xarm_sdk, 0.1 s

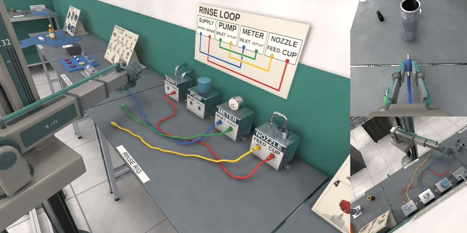R -220 767 76, -64 18 -74, 27 96 0, 16. Base. Camera 800 -63 726, -50 66 -56, 79 61 0
arm.set_servo_cartesian([-220.3, 767.0, 76.2, 180.0, -41.9, 164.5])
arm.set_gripper_position(145)
base.move(0.0, 0.0, 0.0)

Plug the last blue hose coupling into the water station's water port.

arm.set_servo_cartesian([-207.6, 776.7, 80.2, 180.0, -41.9, 160.5])
arm.set_gripper_position(4)
base.move(-0.1, 0.1, 0.0)
